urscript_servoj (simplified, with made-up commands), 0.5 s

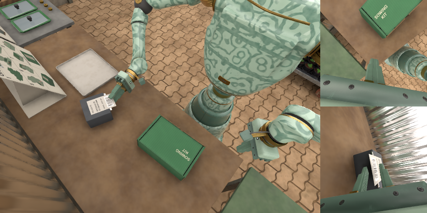R joints 44 63 -83 99 -42 -44 56, 545 -337 79, 96 13 -24, 25 -9 96, 28. L joints 95 54 -91 117 117 -95 37, 435 205 215, 10 -14 -99, -82 -57 0, 0. Torso joints 385. Base. Camera 776 90 773, -43 -29 -85, -65 75 7
right: servoj([0.7747, 1.1039, -1.4493, 1.7235, -0.7363, -0.7685, 0.9698])
right: rq_move(190)
left: servoj([1.6547, 0.9423, -1.5856, 2.0409, 2.0396, -1.6608, 0.6411])
left: rq_move(255)
set_torso([0.385])
set_base([0.000, 0.000, 0.0000])

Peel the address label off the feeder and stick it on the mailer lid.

right: servoj([0.7779, 1.1116, -1.4492, 1.7357, -0.7259, -0.7693, 0.9584])
right: rq_move(254)
left: servoj([1.6550, 0.9416, -1.5856, 2.0400, 2.0403, -1.6612, 0.6411])
set_base([0.000, 0.000, -0.0001])
